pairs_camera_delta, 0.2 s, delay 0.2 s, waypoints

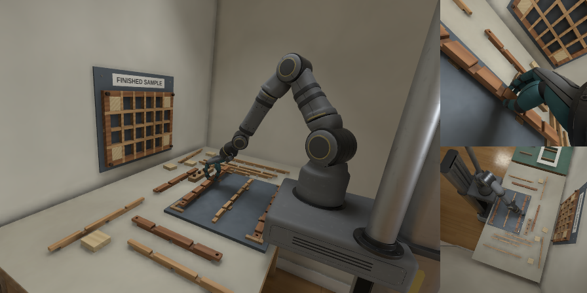R -36 136 931, -9 96 27, -89 -20 41, 17, tips 12 24 104, 19 53 105, 5 54 105. Base. Camera 1236, 9 -96 -27

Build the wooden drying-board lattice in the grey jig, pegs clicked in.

position x=-5 y=+12 z=+2 rotation rx=-0.2 ry=-0.1 rz=+0.3 grip=-15 thumb thumb_x=+2 thumb_y=+15 thumb_z=-5 index index_x=-1 index_y=-10 index_z=-3 middle middle_x=+0 middle_y=-6 middle_z=-2 | base forward=+0 left=+0 turn_left=+0.0
